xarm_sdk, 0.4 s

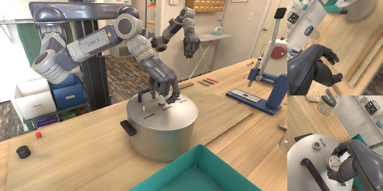R 636 15 190, 0 -1 -100, 89 46 0, 41, tips 14 19 124, 24 75 125, 6 75 125, -9 40 61, -21 40 56. L 361 433 206, -1 0 -100, -91 41 1, 31, tips 15 -24 124, 24 -70 126, 6 -70 126, -10 -40 66, -21 -39 60. Base. Camera 966 -280 450, -72 48 -50, 55 83 0
right.set_servo_cartesian([636.2, 15.4, 189.9, -179.7, 0.3, 117.4])
right.set_gripper_position(359)
right.move_thumb(14.3, 19.1, 124.3)
right.move_index(24.0, 74.6, 125.0)
right.move_middle(6.5, 74.7, 125.1)
right.move_ring(-9.4, 40.1, 61.4)
right.move_little(-21.0, 39.8, 55.6)
left.set_servo_cartesian([361.0, 432.7, 205.8, 179.7, -0.1, -114.4])
left.set_gripper_position(278)
left.move_thumb(15.2, -23.6, 124.3)
left.move_index(23.7, -70.0, 125.6)
left.move_middle(6.4, -70.1, 125.5)
left.move_ring(-10.1, -40.1, 65.9)
left.move_little(-21.1, -39.5, 59.7)
base.move(0.0, 0.0, 0.0)

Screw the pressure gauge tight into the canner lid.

right.set_servo_cartesian([637.4, 16.7, 188.3, -179.8, 0.3, 70.6])
right.set_gripper_position(227)
right.move_thumb(16.6, 36.3, 120.5)
right.move_index(23.0, 66.9, 123.4)
right.move_middle(6.3, 66.8, 123.3)
right.move_ring(-9.6, 40.1, 57.8)
right.move_little(-21.1, 40.8, 52.9)
left.set_servo_cartesian([361.3, 432.8, 205.5, 179.7, -0.1, -114.4])
left.set_gripper_position(281)
left.move_thumb(15.4, -24.2, 124.2)
left.move_ring(-10.1, -40.2, 65.0)
left.move_little(-21.6, -39.3, 59.0)
base.move(0.2, 0.0, 0.0)
